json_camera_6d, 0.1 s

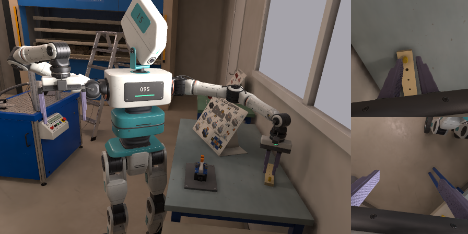R -432 6 963, -6 94 33, 90 -9 42, 128. L 445 257 1168, -7 94 34, -94 -18 28, 29. Base. Camera 678, 6 -94 -33
{"right": {"position": [-0.432, 0.006, 0.963], "rotation": [-0.425, -0.324, 0.845, 0.903, -0.095, 0.418], "gripper": 0.128}, "left": {"position": [0.445, 0.257, 1.168], "rotation": [-0.325, 0.302, -0.896, -0.943, -0.177, 0.282], "gripper": 0.029}, "base": [0.000, 0.000, 0.000]}

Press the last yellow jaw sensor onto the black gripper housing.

{"right": {"position": [-0.432, 0.006, 0.964], "rotation": [-0.425, -0.325, 0.845, 0.903, -0.095, 0.418], "gripper": 0.128}, "left": {"position": [0.454, 0.267, 1.167], "rotation": [-0.337, 0.302, -0.892, -0.940, -0.160, 0.301], "gripper": 0.029}, "base": [0.000, 0.000, 0.000]}
